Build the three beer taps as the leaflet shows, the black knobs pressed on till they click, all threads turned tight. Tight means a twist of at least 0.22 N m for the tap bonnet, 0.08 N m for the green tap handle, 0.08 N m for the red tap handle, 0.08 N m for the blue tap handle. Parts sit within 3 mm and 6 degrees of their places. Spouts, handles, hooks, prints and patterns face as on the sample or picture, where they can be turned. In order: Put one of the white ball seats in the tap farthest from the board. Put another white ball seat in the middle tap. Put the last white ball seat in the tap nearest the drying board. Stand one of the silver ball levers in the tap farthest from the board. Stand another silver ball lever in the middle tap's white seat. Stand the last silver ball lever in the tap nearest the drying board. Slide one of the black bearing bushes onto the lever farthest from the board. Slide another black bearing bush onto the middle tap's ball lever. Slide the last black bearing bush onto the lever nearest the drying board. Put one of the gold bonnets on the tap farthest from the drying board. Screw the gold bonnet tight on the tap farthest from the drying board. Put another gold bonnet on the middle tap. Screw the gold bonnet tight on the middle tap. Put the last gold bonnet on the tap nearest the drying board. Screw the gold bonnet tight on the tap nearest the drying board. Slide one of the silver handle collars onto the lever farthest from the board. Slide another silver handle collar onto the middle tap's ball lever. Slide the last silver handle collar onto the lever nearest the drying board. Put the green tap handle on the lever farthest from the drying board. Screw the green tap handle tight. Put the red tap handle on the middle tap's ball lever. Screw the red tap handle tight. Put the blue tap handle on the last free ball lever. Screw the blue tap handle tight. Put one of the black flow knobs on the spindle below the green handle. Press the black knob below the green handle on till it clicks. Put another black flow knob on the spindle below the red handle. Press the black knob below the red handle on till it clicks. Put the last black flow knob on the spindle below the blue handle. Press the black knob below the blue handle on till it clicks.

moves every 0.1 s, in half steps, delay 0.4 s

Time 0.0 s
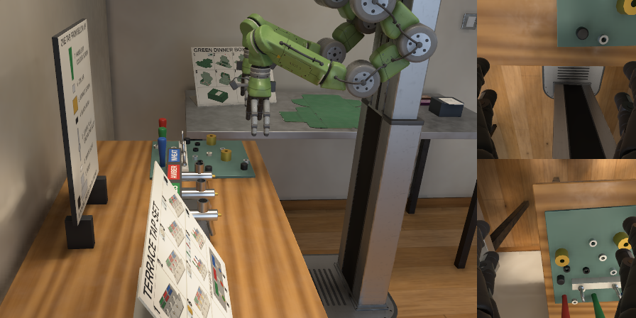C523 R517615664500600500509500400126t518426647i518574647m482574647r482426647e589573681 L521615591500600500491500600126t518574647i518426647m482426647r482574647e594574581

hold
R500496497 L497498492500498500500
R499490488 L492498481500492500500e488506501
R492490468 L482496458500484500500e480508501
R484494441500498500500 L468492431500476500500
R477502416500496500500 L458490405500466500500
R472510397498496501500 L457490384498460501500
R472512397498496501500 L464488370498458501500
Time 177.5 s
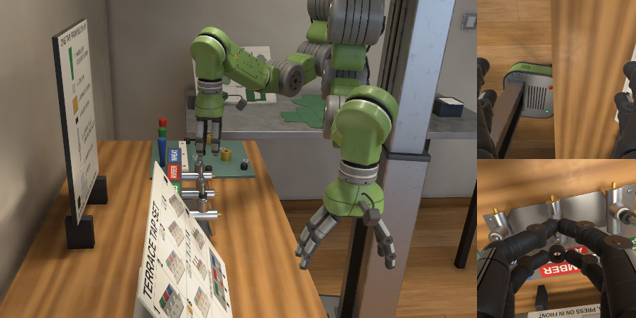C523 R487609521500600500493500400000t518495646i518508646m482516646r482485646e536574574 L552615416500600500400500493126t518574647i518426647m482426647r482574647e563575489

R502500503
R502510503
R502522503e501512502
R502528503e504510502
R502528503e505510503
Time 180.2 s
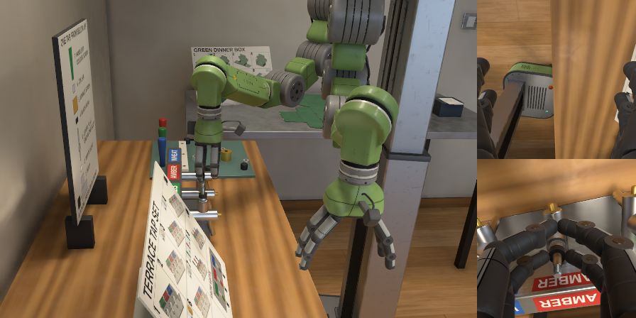C523 R487626521500600500493500400005t518490646i518511646m482517646r482483646e538582576 L552615416500600500400500493126t518574647i518426647m482426647r482574647e563575489

hold
hold
R501486502t500501500i500499500
R501472502
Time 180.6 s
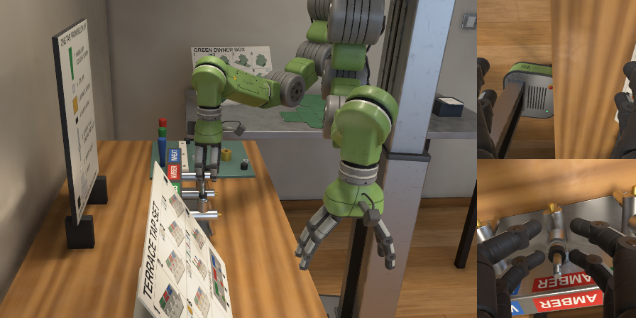C523 R487626521500600500493500400028t518478646i518522646m482521646r482478646e538582576 L552615416500600500400500493126t518574647i518426647m482426647r482574647e563575489

R503446500
R502420503
R502408509
R501410517
R500434538
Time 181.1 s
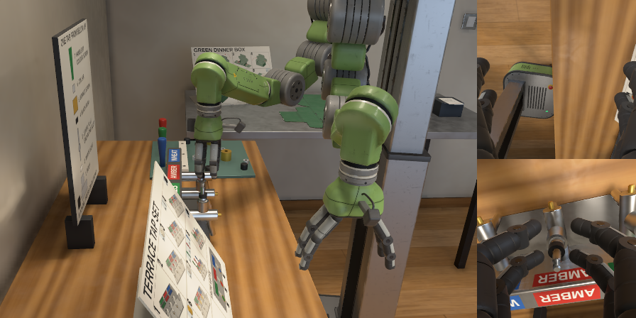C523 R487619521500600500493500400027t518479646i518521646m482521646r482478646e538579576 L552615416500600500400500493126t518574647i518426647m482426647r482574647e563575489

R496468567500498500500
R493498595
R491518614502498499500
R491526624
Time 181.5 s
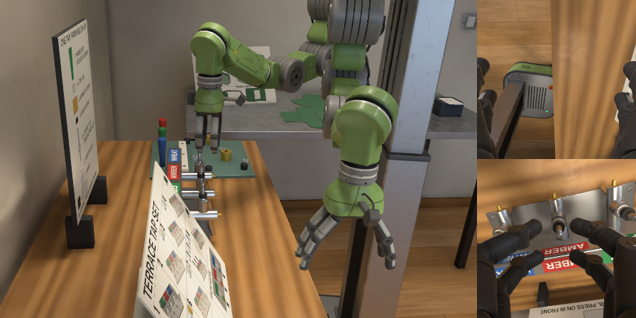C523 R487602525500600499493499400026t518479646i518521646m482521646r482478646e537567577 L552615416500600500400500493126t518574647i518426647m482426647r482574647e563575489

R490528626503498500500
R490528626503496500500
R490528626
R490528626502498499500
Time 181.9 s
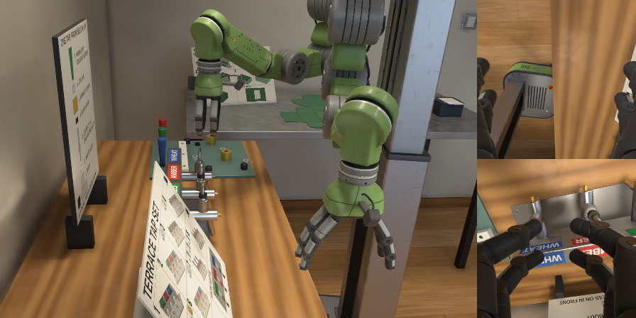C523 R485604548500600499495499400026t518479646i518521646m482521646r482478646e543569591 L552615417500600500400500493126t518574647i518426647m482426647r482574647e563575489

R490528626e528504545 Le500502500
R490528626503498500500e523508538
R491530627501498502500e516518533
R489530628501498502500e509516531
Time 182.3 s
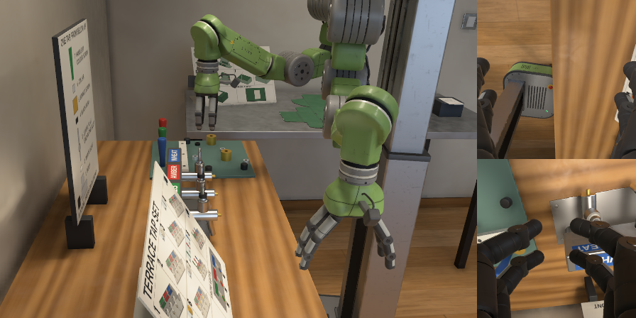C523 R482609575500600499497499400026t518479646i518521646m482521646r482478646e549574604 L552615416500600500400500493126t518574647i518426647m482426647r482574647e563575489

R490526626503498500500e503510526
R490528626503496500500
R490528626
R490526626
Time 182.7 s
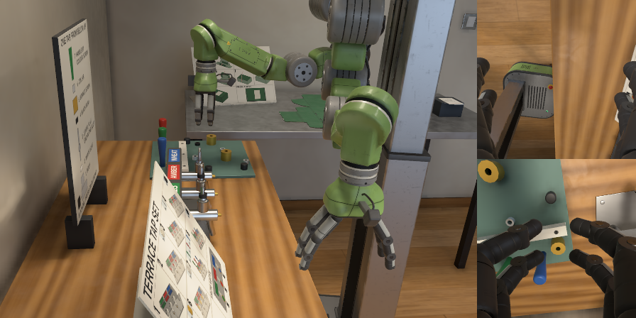C523 R480615602500600499498499400026t518479646i518521646m482521646r482478646e553576612 L552615416500600500400500493126t518574647i518426647m482426647r482574647e563576489

R491528624503498500500e481500530
R492526616
R491522601501498502500
R494516576
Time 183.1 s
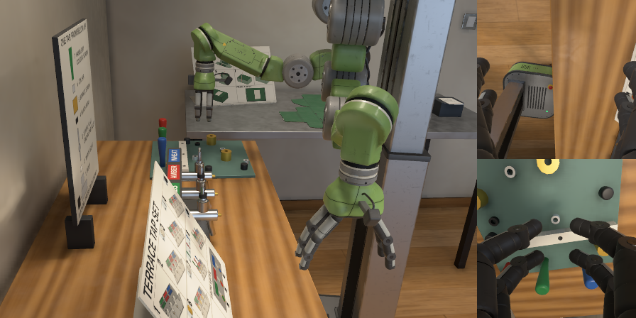C523 R477620626500600499500499400026t518479646i518521646m482521646r482478646e551578618 L552615416500600500400500493126t518574647i518426647m482426647r482574647e563576489

R497510548
R500506523
hold
R501498502
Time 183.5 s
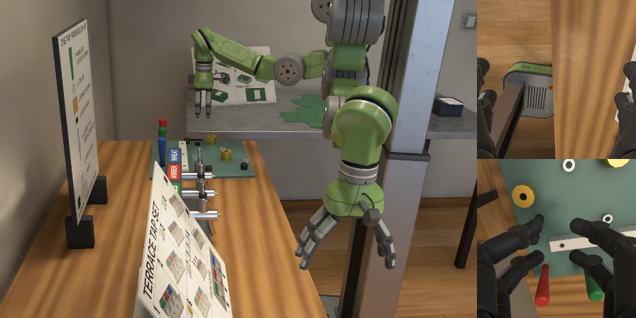C523 R475626651500600499502499400026t518479646i518521646m482521646r482478646e546578624 L552615417500600500400500493126t518574647i518426647m482426647r482574647e563576489

hold
Rt500492500i500502500m500502500r500499500
Rt500472500
Rt500461500m500501500
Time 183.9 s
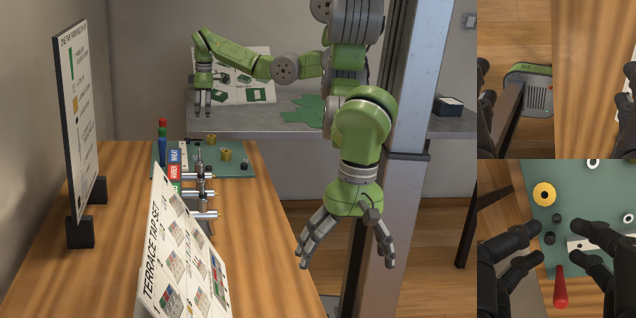C523 R475626654500600500502500400026t518479646i518521646m482521646r482478646e545578625 L552615416500600500400500493126t518574647i518426647m482426647r482574647e563576489

Rt500468500
hold
hold
hold
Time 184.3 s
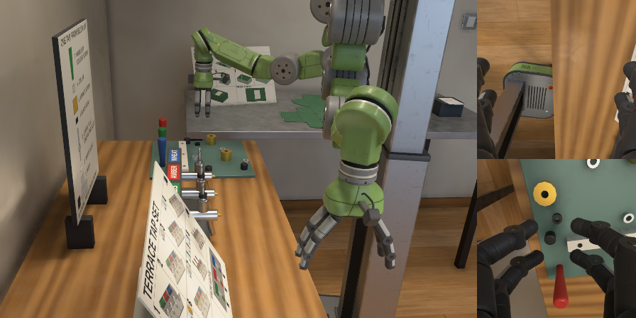C523 R475626654500600500502500400044t518463647i518523646m482523646r482477646e545578625 L552615417500600500400500493126t518574647i518426647m482426647r482574647e563576489

hold
hold
hold
R503510500
R503524500
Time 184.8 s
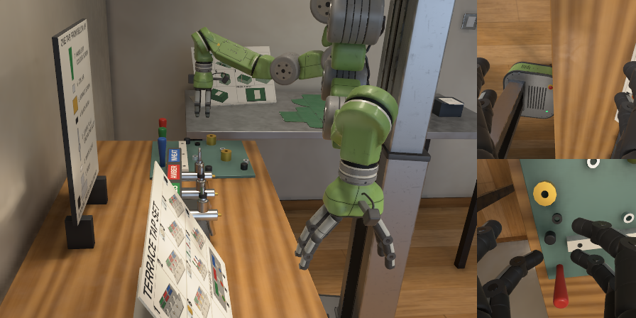C523 R475626654500600500502500400069t518438647i518523646m482523646r482477646e545578625 L552615417500600500400500493126t518574647i518426647m482426647r482574647e563576489

R501546502
R501564502
R503572500
R503570500
R503552500
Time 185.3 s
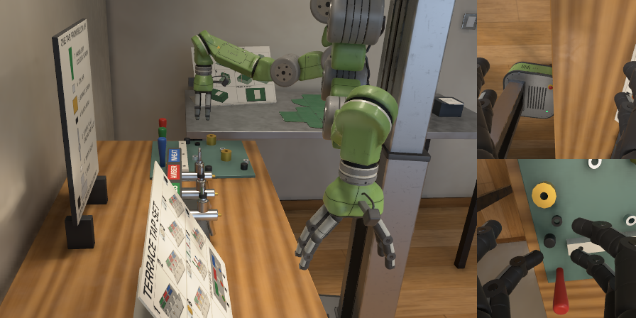C523 R475634654500600500502500400069t518438647i518523646m482523646r482477646e546581625 L552615416500600500400500493126t518574647i518426647m482426647r482574647e563576489

R503530500
R503512500
hold
hold
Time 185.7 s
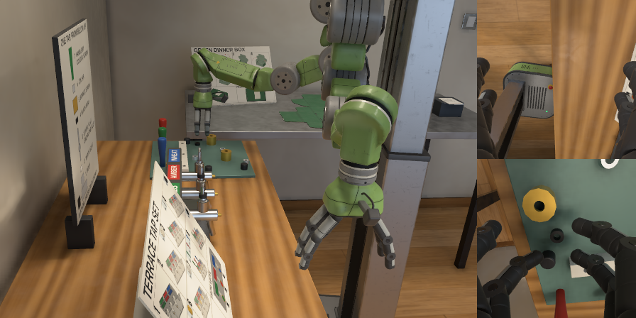C523 R475647654500600500502500400069t518438647i518523646m482523646r482477646e546587625 L552615417500600500400500493126t518574647i518426647m482426647r482574647e563576489

R501500502
R501502502t500497500
R501512502
R501522502500498500500t500497500
R503528500t500498500
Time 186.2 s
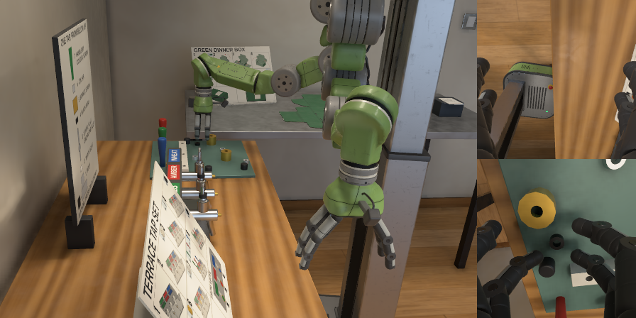C523 R475648654500600500502500400069t518438647i518523646m482523646r482477646e547588625 L552615416500600500400500493126t518574647i518426647m482426647r482574647e563576489

R503526500t500498500
R503514500
hold
hold
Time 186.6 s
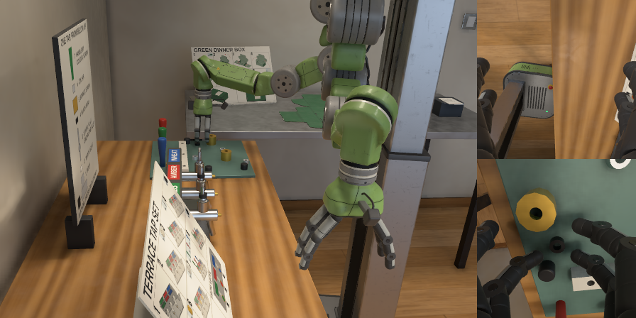C523 R475652654500600500503500400072t518435647i518523646m482523646r482477646e546589625 L552615417500600500400500493126t518574647i518426647m482426647r482574647e563576489

Rm500497501r500503501
R501500502
Rm500497501
Rm500495500r500504500
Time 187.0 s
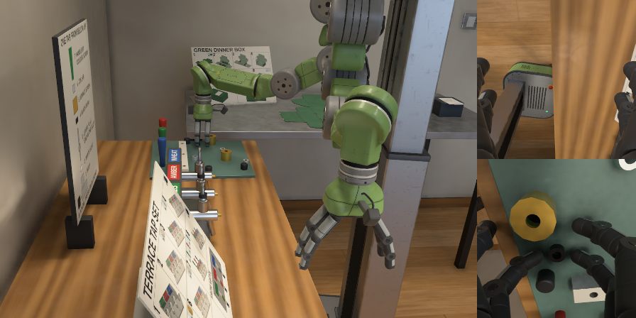C523 R475655654500600500503500400074t518433647i518523646m482523646r482477646e547590625 L552615417500600500400500493126t518574647i518426647m482426647r482574647e563576489

Rm500495499r500505499
Rm500495499
Rr500504499
Rr500502500
